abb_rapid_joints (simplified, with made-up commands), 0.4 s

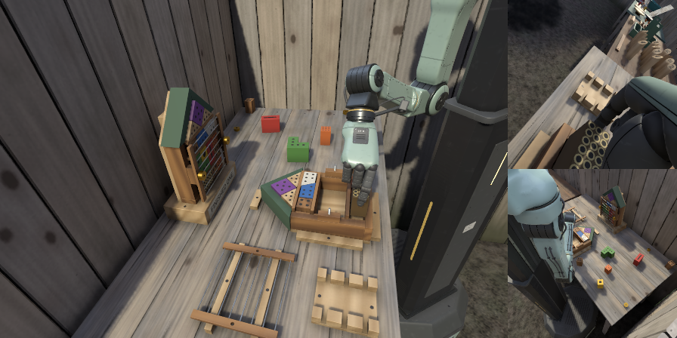R joints -101 -4 125 22 -91 -33, -87 379 137, 1 0 -100, -77 63 -1, 48, tips 20 12 149, 19 104 150, 8 54 76, -13 52 68. Torso joints 761. Base. Camera -517 806 637, 76 -26 -59, -39 -92 -10
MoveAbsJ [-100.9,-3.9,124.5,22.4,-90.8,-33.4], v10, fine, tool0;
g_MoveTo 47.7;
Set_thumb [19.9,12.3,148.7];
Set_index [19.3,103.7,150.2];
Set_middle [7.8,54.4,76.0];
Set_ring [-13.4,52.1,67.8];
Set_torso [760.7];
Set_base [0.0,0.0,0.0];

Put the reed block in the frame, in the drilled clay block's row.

MoveAbsJ [-100.5,-4.5,123.4,22.6,-89.3,-34.4], v30, fine, tool0;
g_MoveTo 32.5;
Set_thumb [21.9,38.9,144.8];
Set_index [21.6,76.9,148.2];
Set_middle [7.8,53.6,76.5];
